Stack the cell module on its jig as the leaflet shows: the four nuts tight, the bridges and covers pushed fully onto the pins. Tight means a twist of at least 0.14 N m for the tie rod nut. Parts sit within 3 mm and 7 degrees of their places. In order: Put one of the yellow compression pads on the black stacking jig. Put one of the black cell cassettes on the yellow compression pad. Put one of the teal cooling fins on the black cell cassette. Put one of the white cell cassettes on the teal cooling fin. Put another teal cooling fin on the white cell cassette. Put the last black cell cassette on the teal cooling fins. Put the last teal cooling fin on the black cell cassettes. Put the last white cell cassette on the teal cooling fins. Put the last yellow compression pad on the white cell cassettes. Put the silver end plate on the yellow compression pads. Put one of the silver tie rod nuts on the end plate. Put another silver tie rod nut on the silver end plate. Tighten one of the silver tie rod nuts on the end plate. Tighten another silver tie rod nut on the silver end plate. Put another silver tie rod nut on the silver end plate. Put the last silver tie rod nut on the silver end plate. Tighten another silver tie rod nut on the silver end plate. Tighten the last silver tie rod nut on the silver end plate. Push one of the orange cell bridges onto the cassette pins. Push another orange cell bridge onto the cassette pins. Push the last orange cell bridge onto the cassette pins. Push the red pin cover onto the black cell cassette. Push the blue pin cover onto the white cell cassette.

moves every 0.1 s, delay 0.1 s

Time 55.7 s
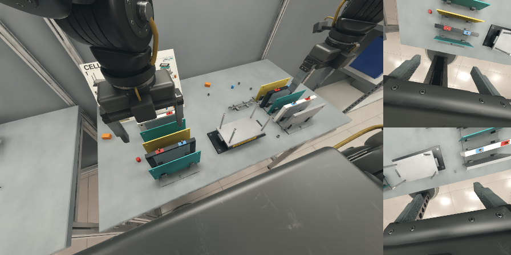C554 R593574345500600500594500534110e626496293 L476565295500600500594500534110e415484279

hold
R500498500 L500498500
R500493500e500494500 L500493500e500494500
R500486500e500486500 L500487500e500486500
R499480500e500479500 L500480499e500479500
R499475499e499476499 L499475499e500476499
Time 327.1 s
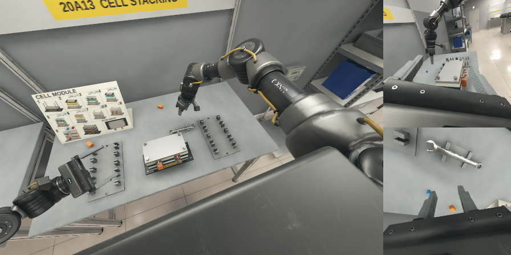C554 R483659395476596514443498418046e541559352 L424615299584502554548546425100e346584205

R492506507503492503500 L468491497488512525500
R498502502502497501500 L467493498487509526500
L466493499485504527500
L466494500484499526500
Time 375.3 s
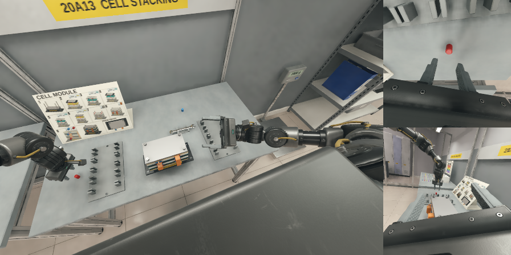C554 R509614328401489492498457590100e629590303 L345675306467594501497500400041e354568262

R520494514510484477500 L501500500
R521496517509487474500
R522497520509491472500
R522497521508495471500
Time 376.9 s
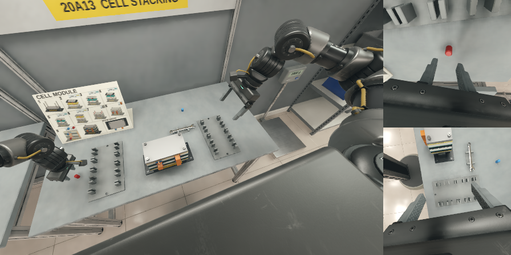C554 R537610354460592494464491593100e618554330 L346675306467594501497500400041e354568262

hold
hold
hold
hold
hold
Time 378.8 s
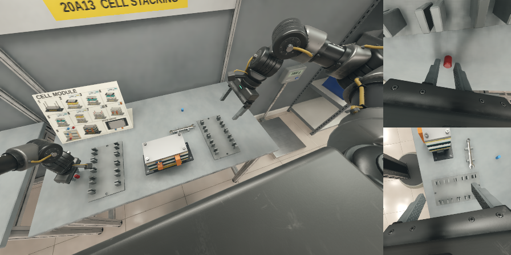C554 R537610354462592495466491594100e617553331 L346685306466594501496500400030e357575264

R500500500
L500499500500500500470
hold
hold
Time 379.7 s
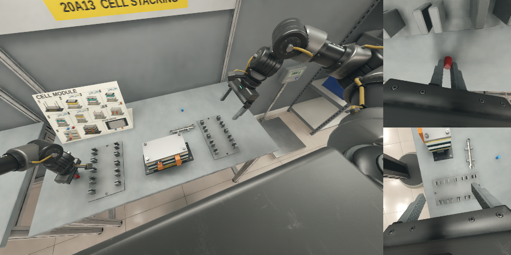C554 R537610354462592495466491594100e617553331 L346685306466594501496500400016e357575264

L503479500501500498500
L508474499502501495500
L517475498505504488500
L528481496508506482500
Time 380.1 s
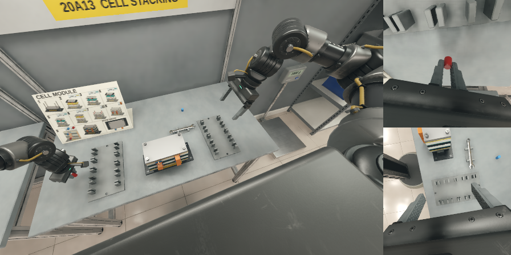C554 R537610354462592495466492594100e617553331 L348677306470595504495502400016e354570261

L536485495511507477500e478487458
L542487496513507474500e481491457
L547488496513506472500
L551488496513504471500
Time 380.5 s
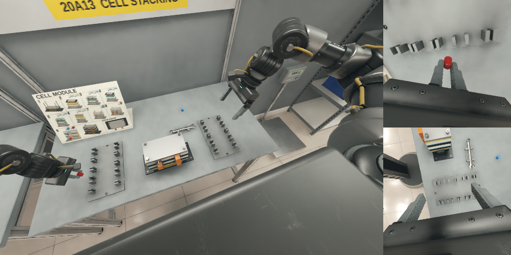C554 R537610354462592495466491594100e617553331 L362671304501598519489519402016e346565247

L553487496514502470500
L554487496514500470500
L554487496513497471500
L554486496512494471500
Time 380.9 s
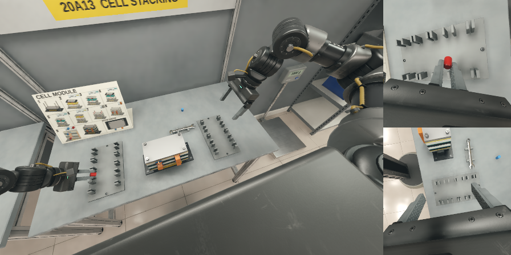C554 R537610354462592495466491594100e617553331 L383666303537586535499538408016e342567232

L552485497512491472500
L552485498512489472500
L551486499511487473500e505523483
L549487499510484474500
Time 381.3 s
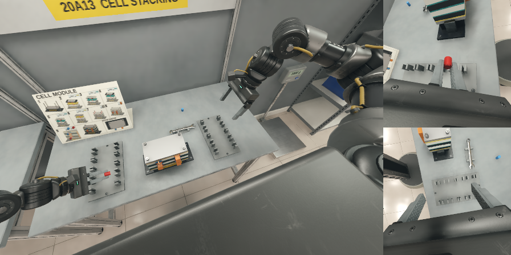C554 R537610354462592495466491594100e617553331 L403660302559561552526547415016e342574222

L546489500509481475500
L544490501507479476500
L543492501506478478500
L541494501505476479500
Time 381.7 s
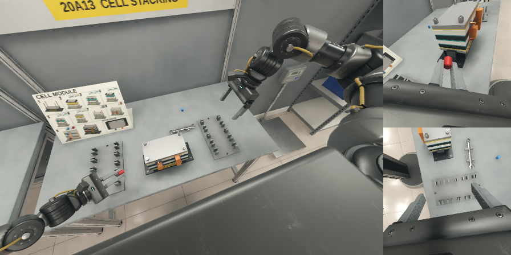C554 R537610354462592495466491594100e617553331 L421655302560535572559541431016e346587217

L538498501503474481500
L536501501501473483500e541559496
L536504500499472485500e551563496
L535506499498471486500e563566493
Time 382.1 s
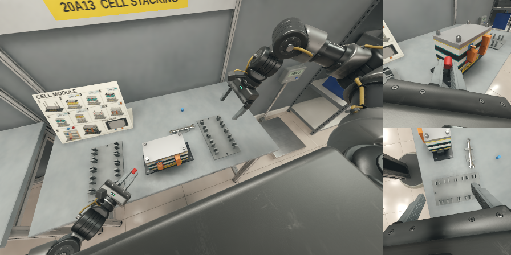C554 R537610354462592495466491594100e617553331 L435654302539520590587524457016e358607215

L534510498497471488500e575566489
L536515497495470489500e590562486
L537519496492470491500e605555476
L537522494490470492500e617543468
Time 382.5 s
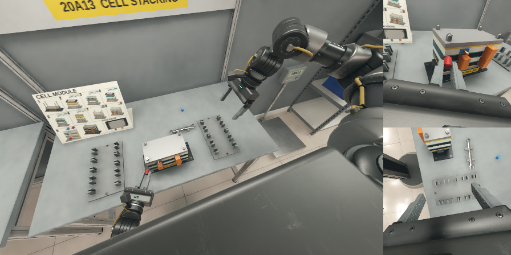C554 R537610354462592495466491594100e617553331 L449658302506521598599508492016e385631212

L534524495490472493500e616529468
L528524498492476494500e605514476
L517521504494484496500e574504486
L507517508496491498500e545499494
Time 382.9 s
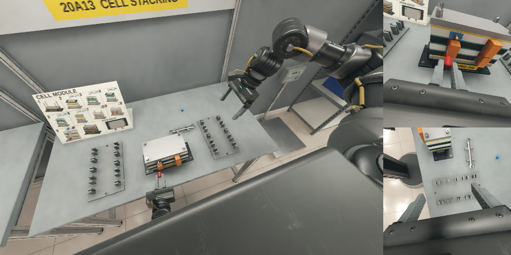C554 R537610354462592495466491594100e616553332 L460667301476532591597500526016e426644201

L500511508e521499498
L498506505e511499497
hold
L500500501
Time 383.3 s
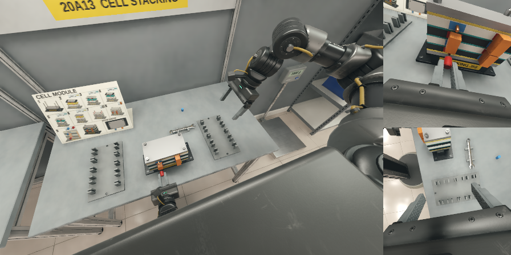C554 R537610354462592495466492594100e617553331 L461671304471535589595500531016e439643198

hold
hold
hold
hold
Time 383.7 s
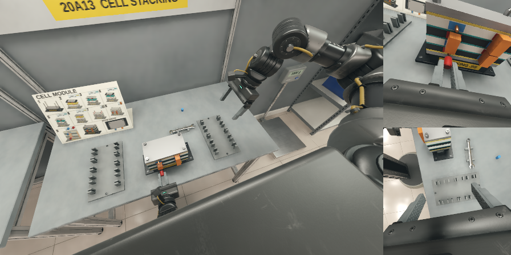C554 R537610354462592495466491594100e616553331 L461671304472535589595500530016e439643198

L499499501500499500500
L499499503
L499499505
L499500506
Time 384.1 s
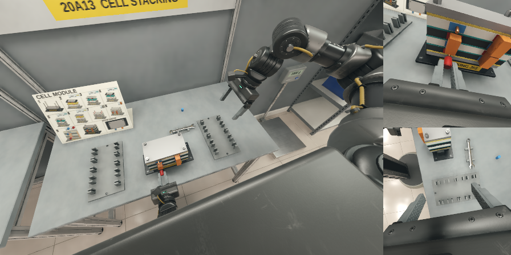C554 R537610354462592495466491594100e617553331 L461671305471535589595500531016e440643199

L499500506
L498500506
L498499506
L498500506
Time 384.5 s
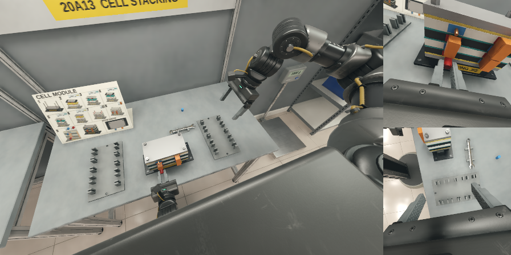C554 R537610354462592495466491594100e617553331 L461671307471535589595500531016e440644200

L498501505
L498501505
L498500505
L498500506
